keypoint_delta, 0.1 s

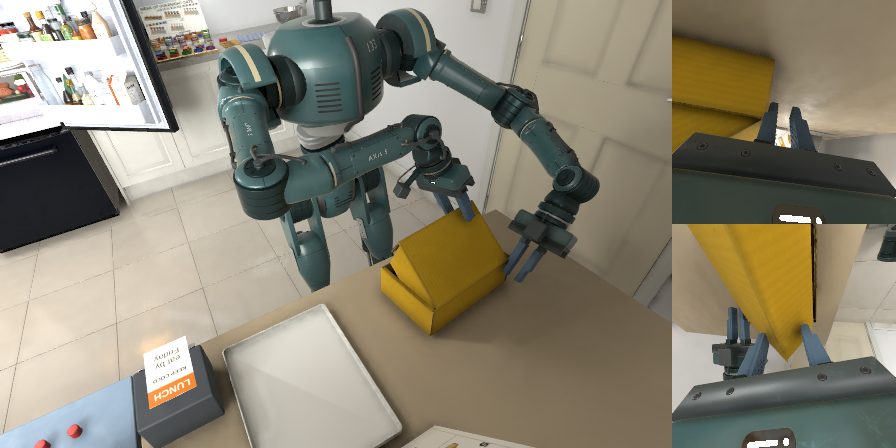R 219 494 622, 44 90 -2, -54 28 79, 46. L 321 589 525, -54 75 -38, 56 -2 -83, 18. Base. Camera 1513, -5 63 77, 100 8 0

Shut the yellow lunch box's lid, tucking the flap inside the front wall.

R504511495498500499504500492 L500501500503499497498499504 B500500500
